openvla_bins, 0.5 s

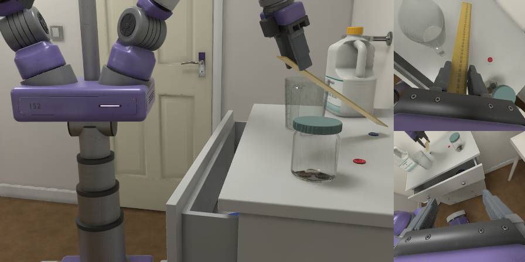R -347 -231 687, 77 62 13, -27 51 -82, 94. L 216 -148 798, 40 84 36, 33 23 -91, 36. Camera 246, 0 -97 -26

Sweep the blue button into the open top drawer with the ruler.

128 128 128 128 128 128 255 129 143 131 130 126 128 1
